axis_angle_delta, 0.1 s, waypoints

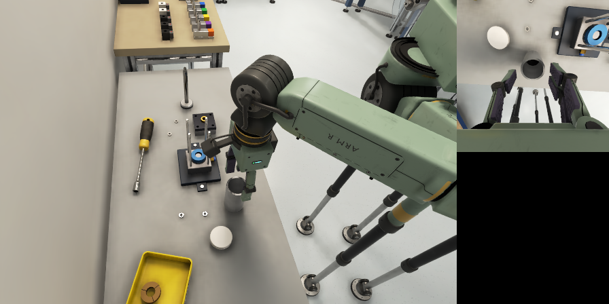R 544 195 102, 0 0 -100, 37 -93 0, 62. Base. Camera 575 513 584, 1 -63 -78, -99 -11 8

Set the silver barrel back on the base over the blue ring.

position: 0.0 0.0 -0.2; rotation: 0.04 -0.05 -1.00 0.7
base: 0.0 0.0 0.0
